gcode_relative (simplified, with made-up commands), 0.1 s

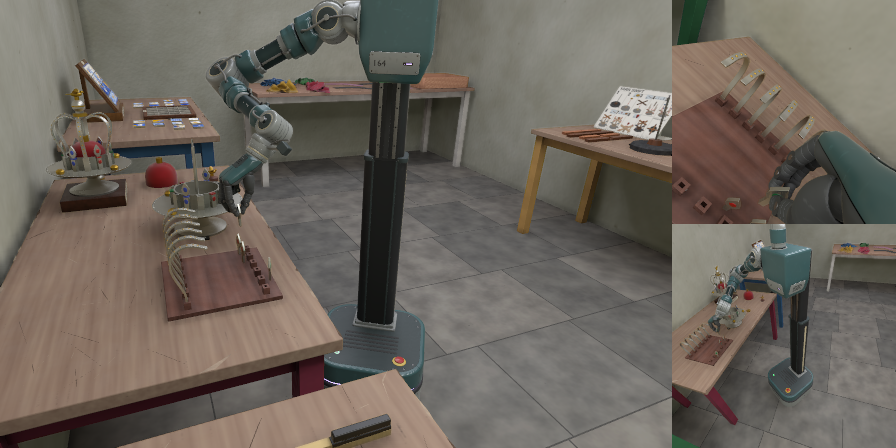R 417 -323 881, 3 -2 -100, 67 -74 3, 0, tips 15 39 124, 24 54 125, 7 54 125, -10 42 56, -22 42 51. Base. Camera 1393 114 1308, -90 -17 -40, -20 98 3

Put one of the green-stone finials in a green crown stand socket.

G91 G1 X-19.4 Y-13.8 Z6.4 A-0.4 B0.1 C-0.9 S0.0
